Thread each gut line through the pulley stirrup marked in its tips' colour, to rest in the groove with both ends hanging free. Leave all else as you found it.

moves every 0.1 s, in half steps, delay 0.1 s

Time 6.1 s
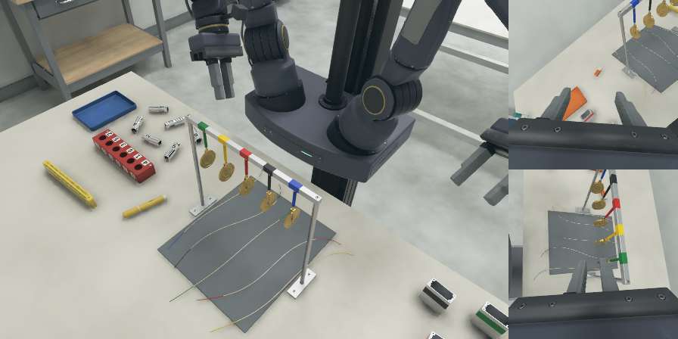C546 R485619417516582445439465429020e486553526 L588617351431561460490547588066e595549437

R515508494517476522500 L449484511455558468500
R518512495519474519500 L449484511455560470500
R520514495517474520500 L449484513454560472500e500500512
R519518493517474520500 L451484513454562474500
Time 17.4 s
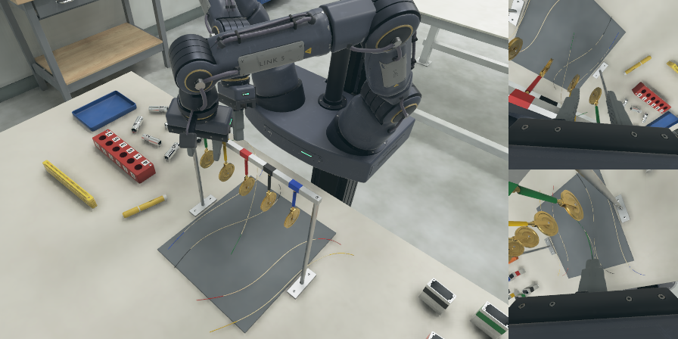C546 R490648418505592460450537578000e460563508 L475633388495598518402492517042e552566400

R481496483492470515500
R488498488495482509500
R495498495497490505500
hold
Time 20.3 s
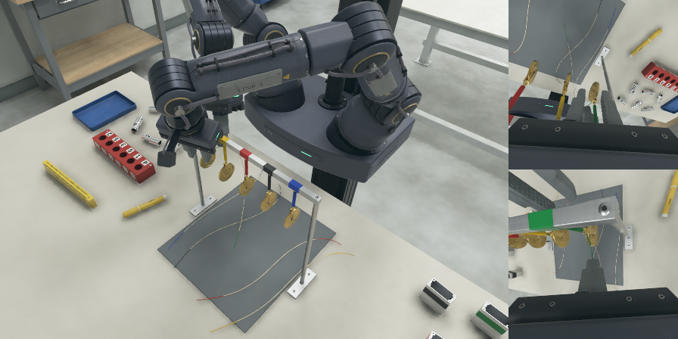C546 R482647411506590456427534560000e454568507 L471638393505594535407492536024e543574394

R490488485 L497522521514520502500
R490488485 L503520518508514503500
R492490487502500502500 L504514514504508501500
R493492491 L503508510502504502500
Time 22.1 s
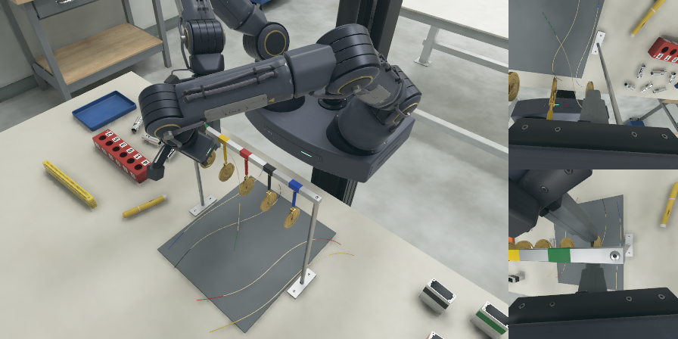C546 R478644406506590456427533560000e452570504 L470645398511589545415485550000e539581391

hold
hold
hold
R505496503 L500500500498500502500
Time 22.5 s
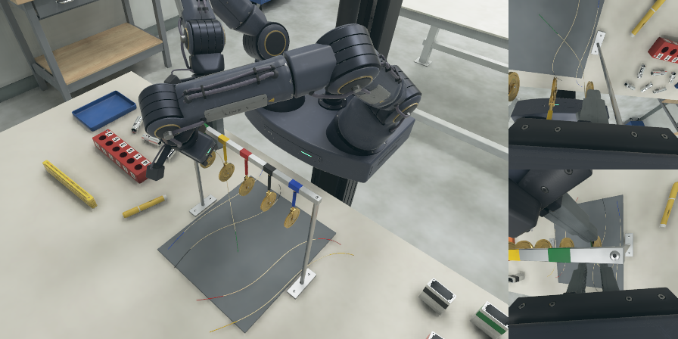C546 R478644406506590456427533560020e452570504 L470644398511589545415485550000e539581391

R510484515 L493504493497500505500
R518474528502504498500 L485510482493498507500
R528478542505518491500 L473520468489498510500
R537494547508534485500 L464532459486498514500
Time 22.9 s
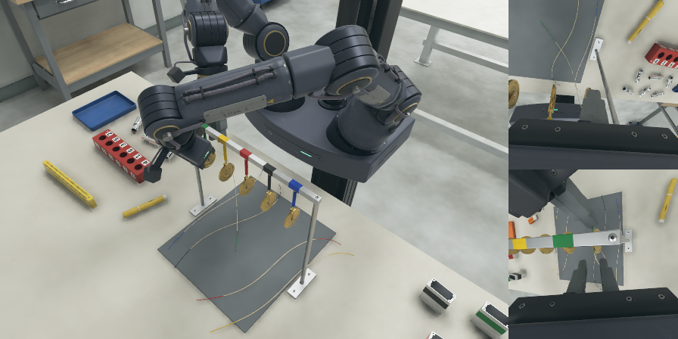C546 R480641410506590457429534562020e454568507 L468646395508590542415484550000e538581391

R538520541509548480500 L457550454484498516500
R535542529511556478500 L457564456484496514500
R532554524513558478500 L460578459484496512500
R529556522513558480500 L467576466484498512500
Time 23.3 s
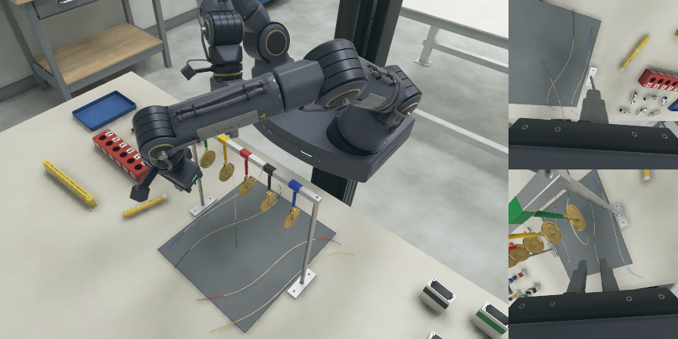C546 R487646418504592462461537584020e461563510 L459658386498595532416481550000e534586390

R531558522513560480500 L474570473485498510500
R531556520511560480500 L481558479489498508500
R529554516511560480500e502506455 L486546484491500505500
R528550514510560482500e503506451 L490532487492500503540
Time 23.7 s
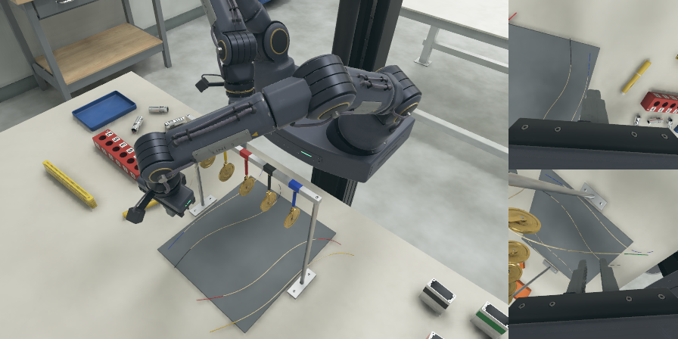C546 R493659422503595469505531595020e463562502 L453672380492597523416481551000e530592389

R530548512512562484500 L493520493496500503540
R531542508510560486500 L497512496498498502540
R533540505510562486500 L500506498498500502540
R531536504510562486500 L500500500498500500536
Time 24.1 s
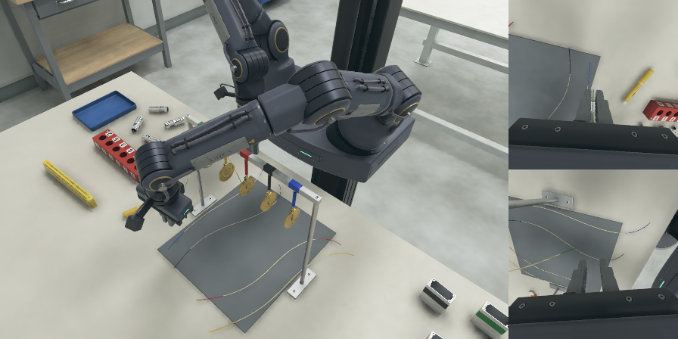C546 R499669424502597475549521585020e465562491 L451676379491597521416481551013e529595388

R530532500510562486500
R532528495510564488500
R531524493511562490500
R533524493511564490500
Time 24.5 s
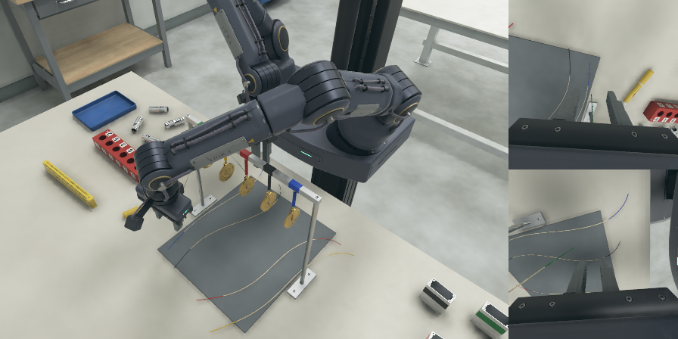C546 R505676423501598483583509555020e470563480 L451676379491598520416481552042e528595389

R531522489509562493500 L502498502
R533520489509564495500 L499498496498500502500
R531520487507562495500 L486494476493500507500
R531524487507564495500 L480480458489496510500
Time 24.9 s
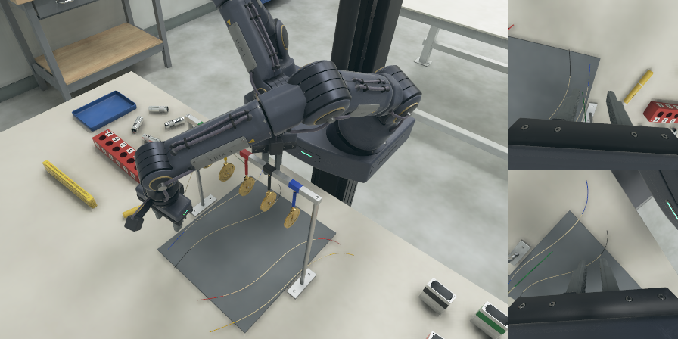C546 R512680421499599490599502513020e478564470 L451676378490598519417481552042e529595388

R529530488508564497500e534518455 L492448461491488507500
R524534486508558497500 L514416472494480503500
R512538488504542497500 L537396491501476496500
R503538492502528500500 L549392505505476491500
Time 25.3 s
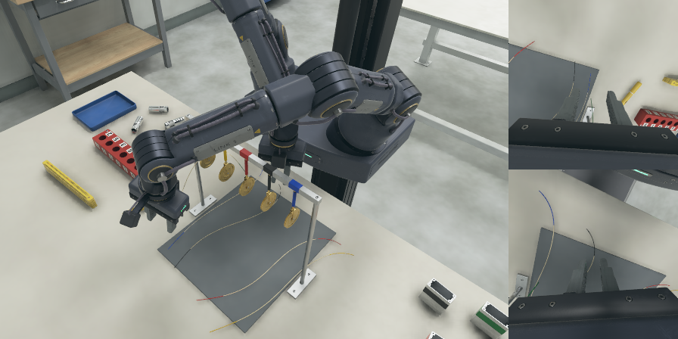C546 R517687418499600496596500471020e486568460 L451664370484598512413480544042e531591389

R497530496500516500500 L552390513506476489500
R498518498 L548400513506478489500
R498508500 L540418510505480491500
R500502500500502500500 L529446508503486493500
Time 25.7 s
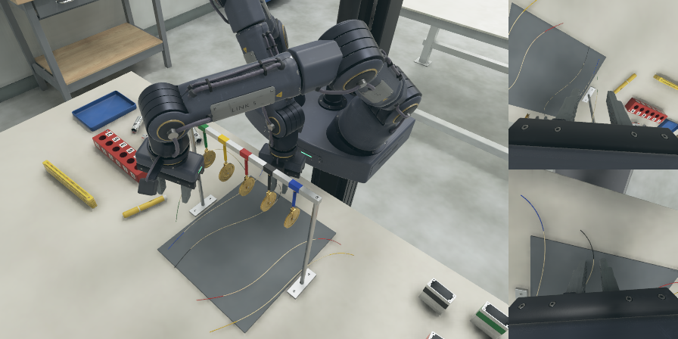C546 R517693417498600496592500461020e489571455 L461642372489598514405485528042e539579392

L515472504
hold
hold
L501498504
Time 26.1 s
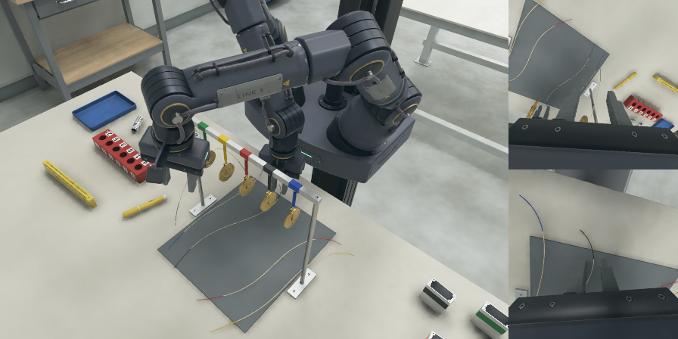C546 R516693417498600496592500460020e489571455 L463637372490598515404487524042e542576393

hold
hold
L501498504
R499498504
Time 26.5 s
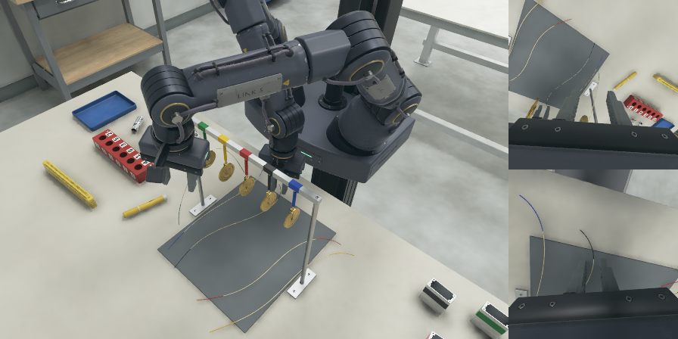C546 R517693417498600496592500460020e489571455 L463637372490598515404487524042e542576393

L501498504
R500500502
hold
R502500502500500500493
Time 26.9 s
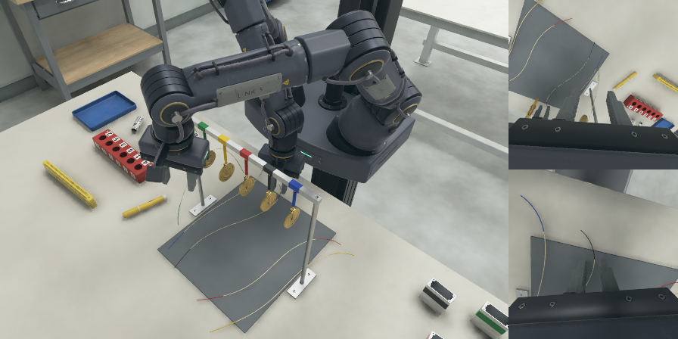C546 R516693417498600496592500460020e489571455 L463637373490598515404487524042e542576394

R502504502
R502512502500498500500
R502522502498498500500
R502528502498498500500
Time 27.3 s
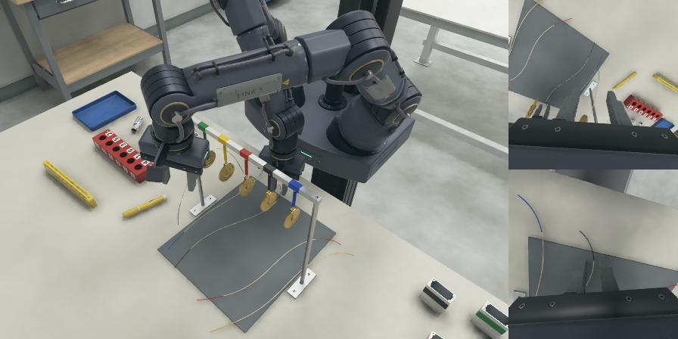C546 R517695417498600496592500461016e489572454 L463637373490598515404487524042e542576394

R503528504
R502520502
R502514502
R500510502
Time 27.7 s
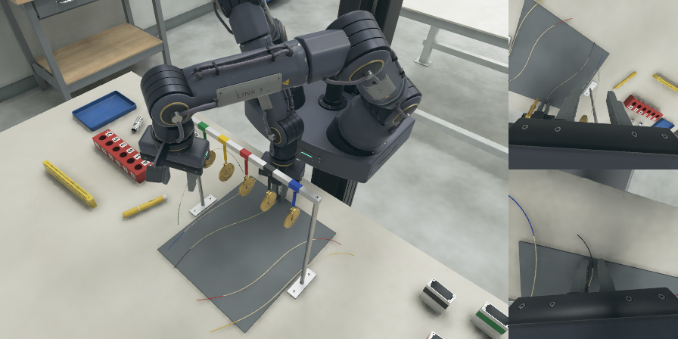C546 R517700417498600496592500462013e492574450 L463637372490598515404487524042e542576394

R500508502
R500506502500500500487
hold
hold
hold
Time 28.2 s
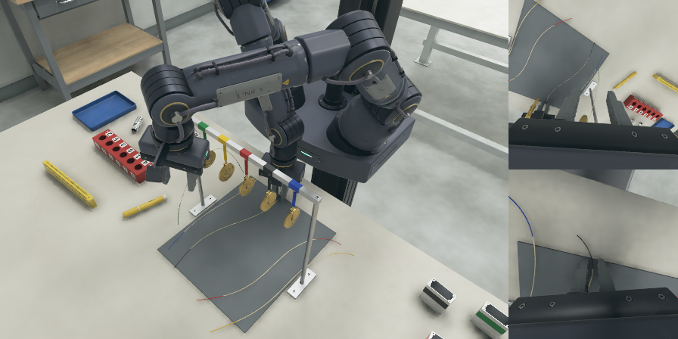C546 R517701417498600496592500462013e492575450 L463637373490598515404487524042e542576394

hold
hold
hold
hold
R505484505500490498500 L523496493502500498500
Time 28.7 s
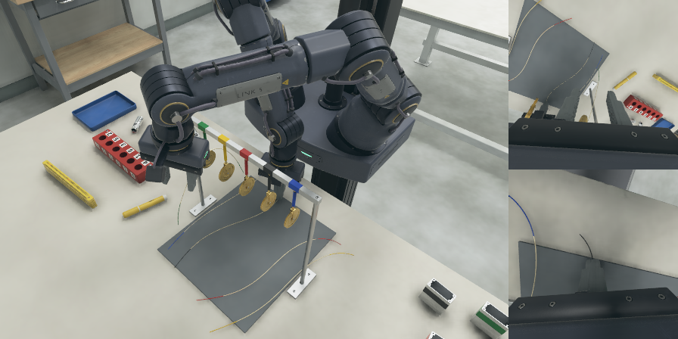C546 R517701417498600496592501462000e492575450 L463637373490598515404487524042e542576394

R509458505498478500500 L545494479502498498500
R510434497495456505500 L574490465502496498500
R512426488489436508500 L593488458501496496500e559470491
R509432478487424510500 L602488453501496496500
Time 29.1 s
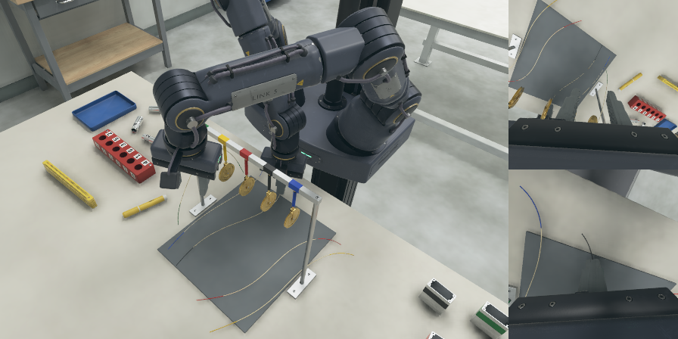C546 R518693417498600494598501478000e490571455 L472636368491598516403488522042e548574392

R506442473486422514500 L602488453503496493500
R506448469486422516500 L604488453503496493500
R506452471486422518500e483492519 L599490457503496495500
R506454471487424522500e484494516 L584492478501496496500
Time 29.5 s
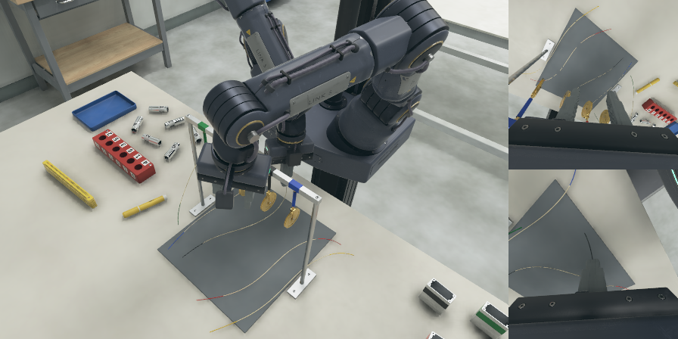C546 R520680411495598482594510533000e486566462 L493634358494598518402491519042e562568391

R506454469485422524500 L566494498
R506454471488426526500 L540496514
R506454471488428528500 L523496517
R506454469488426532500
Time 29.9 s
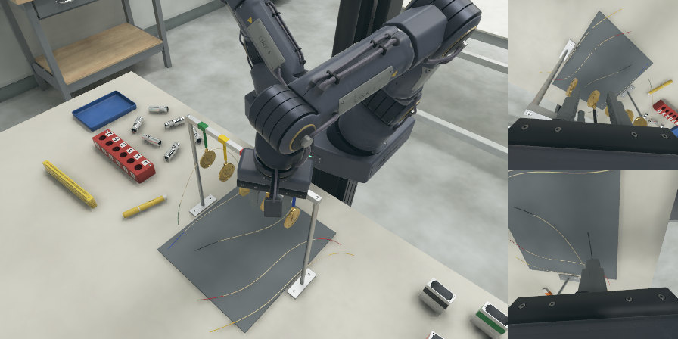C546 R521671405492595470560529575000e483565465 L508633356495598518402492518042e572564393

R506454471489428534500 L503498506
R506454471489430536500
R506454471489430538500
R506454469490430542500
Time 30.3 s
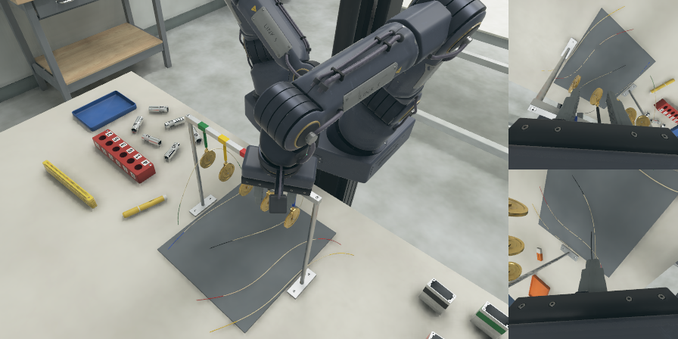C546 R522661398489590457506544590000e483563468 L509633357496598518402493518042e573564394

R504456469492432544500
R499460468492436546500
R493464467492438546500
R487474468494446539500
